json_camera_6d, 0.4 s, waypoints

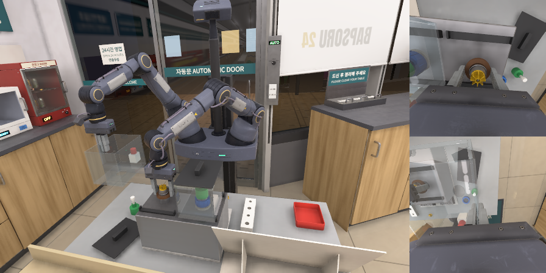R -413 48 939, 8 93 37, -96 -3 27, 4. L -163 221 900, 7 93 37, -96 -4 27, 59. Base. Camera 1460, -7 -93 -37
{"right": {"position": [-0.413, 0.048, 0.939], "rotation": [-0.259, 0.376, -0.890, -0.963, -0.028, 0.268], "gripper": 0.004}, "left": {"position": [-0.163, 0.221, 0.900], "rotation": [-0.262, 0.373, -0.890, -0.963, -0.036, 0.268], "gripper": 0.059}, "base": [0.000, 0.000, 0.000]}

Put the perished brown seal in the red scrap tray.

{"right": {"position": [-0.412, 0.047, 0.938], "rotation": [-0.259, 0.375, -0.890, -0.962, -0.019, 0.272], "gripper": 0.000}, "left": {"position": [-0.164, 0.218, 0.899], "rotation": [-0.254, 0.374, -0.892, -0.965, -0.032, 0.262], "gripper": 0.074}, "base": [0.000, 0.000, 0.000]}
